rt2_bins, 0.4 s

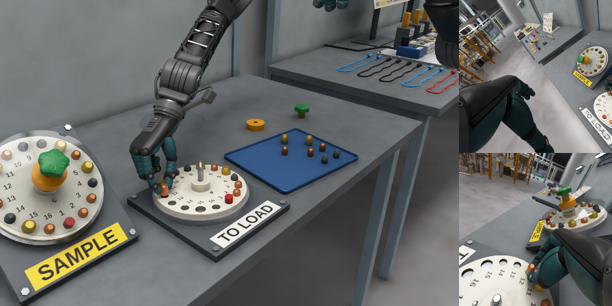R 610 -193 63, 7 27 -96, 100 -2 7, 3, tips 15 32 124, 16 58 126, 6 44 67, -10 42 59. L 499 94 436, 0 0 -100, -100 0 0, 96, tips 15 12 123, 21 -106 124, 4 -106 125, -13 -107 122. Base. Camera 1038 378 507, -65 -60 -47, -68 73 1

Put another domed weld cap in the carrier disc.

0 128 127 128 130 127 128 255 128 128 128 128 128 128 128 128 128 128 128 128 128 128 128 128 128 128 0 128 128 128 128 128 128 128 128 128 128 128 128 128 128 128
